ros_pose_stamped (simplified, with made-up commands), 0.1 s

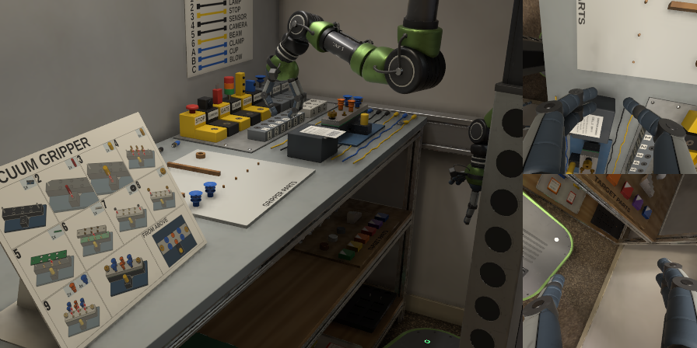R 147 -236 720, 44 -24 -87, 64 -60 49, 126, tips 0 -75 146, 12 74 147, -12 74 147. L 474 212 1017, -5 -2 -100, 94 33 -5, 36, tips 0 28 146, 12 -26 147, -12 -26 147. Base. Camera -614 1408 1440, 66 -67 -35, -71 -70 1
right_pose: {position: {x: 0.1467, y: -0.2357, z: 0.7204}, orientation: {x: 0.880, y: 0.399, z: 0.155, w: 0.207}}
right_gripper: {position: 0.1261}
right_thumb: {thumb_x: 0.0000, thumb_y: -0.0749, thumb_z: 0.1456}
right_index: {index_x: 0.0115, index_y: 0.0737, index_z: 0.1467}
right_middle: {middle_x: -0.0115, middle_y: 0.0737, middle_z: 0.1467}
left_pose: {position: {x: 0.4744, y: 0.2119, z: 1.0174}, orientation: {x: -0.578, y: -0.815, z: 0.022, w: 0.015}}
left_gripper: {position: 0.0363}
left_thumb: {thumb_x: 0.0000, thumb_y: 0.0275, thumb_z: 0.1460}
left_index: {index_x: 0.0115, index_y: -0.0257, index_z: 0.1469}
left_middle: {middle_x: -0.0115, middle_y: -0.0261, middle_z: 0.1466}
base: {forward: 0.0000, left: 0.0000, turn_left: 0.000}

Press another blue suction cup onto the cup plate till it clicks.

right_pose: {position: {x: 0.1467, y: -0.2358, z: 0.7204}, orientation: {x: 0.880, y: 0.399, z: 0.155, w: 0.207}}
right_thumb: {thumb_x: 0.0000, thumb_y: -0.0748, thumb_z: 0.1456}
right_index: {index_x: 0.0115, index_y: 0.0736, index_z: 0.1468}
right_middle: {middle_x: -0.0115, middle_y: 0.0736, middle_z: 0.1468}
left_pose: {position: {x: 0.4642, y: 0.2814, z: 1.0170}, orientation: {x: -0.512, y: -0.858, z: 0.023, w: 0.018}}
left_gripper: {position: 0.0361}
left_thumb: {thumb_x: 0.0000, thumb_y: 0.0276, thumb_z: 0.1459}
left_index: {index_x: 0.0115, index_y: -0.0256, index_z: 0.1469}
left_middle: {middle_x: -0.0115, middle_y: -0.0262, middle_z: 0.1465}
base: {forward: -0.0001, left: 0.0000, turn_left: 0.000}
